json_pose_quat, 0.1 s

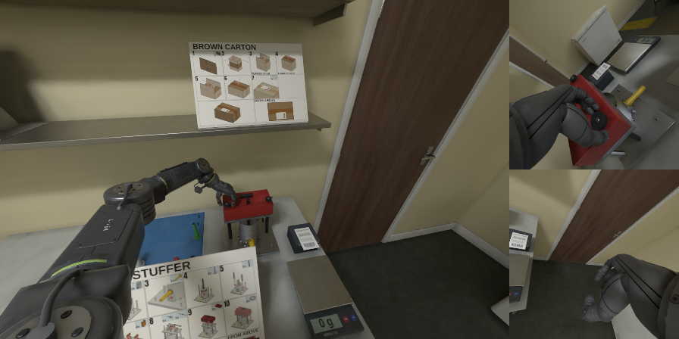R 493 -269 509, 0 0 -100, 100 0 0, 17, tips 14 19 90, 14 60 91, 5 37 63, -9 34 55, -18 33 50. L 572 440 252, 0 0 -100, -55 84 0, 36, tips 13 -15 104, 20 -64 105, 6 -63 105, -9 -34 55, -18 -33 50. Base. Head 30 31. Camera 132 45 784, 74 43 -52, 50 -87 0
{"right": {"position": [0.493, -0.269, 0.509], "rotation": [0.000, -0.706, -0.708, 0.000], "gripper": 0.017, "thumb": [0.014, 0.019, 0.090], "index": [0.014, 0.060, 0.091], "middle": [0.005, 0.037, 0.063], "ring": [-0.009, 0.034, 0.055], "little": [-0.018, 0.033, 0.050]}, "left": {"position": [0.572, 0.440, 0.252], "rotation": [0.002, 0.286, -0.958, 0.000], "gripper": 0.036, "thumb": [0.013, -0.015, 0.104], "index": [0.020, -0.064, 0.105], "middle": [0.006, -0.063, 0.105], "ring": [-0.009, -0.034, 0.055], "little": [-0.018, -0.033, 0.050]}, "base": [0.000, 0.000, 0.000], "head": [0.522, 0.548]}

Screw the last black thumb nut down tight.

{"right": {"position": [0.493, -0.269, 0.508], "gripper": 0.016, "ring": [-0.009, 0.034, 0.056], "little": [-0.018, 0.033, 0.051]}, "left": {"rotation": [0.004, 0.346, -0.938, -0.002], "gripper": 0.042, "thumb": [0.012, -0.012, 0.104], "index": [0.020, -0.067, 0.105], "middle": [0.006, -0.066, 0.105], "little": [-0.018, -0.033, 0.051]}, "head": [0.520, 0.549]}
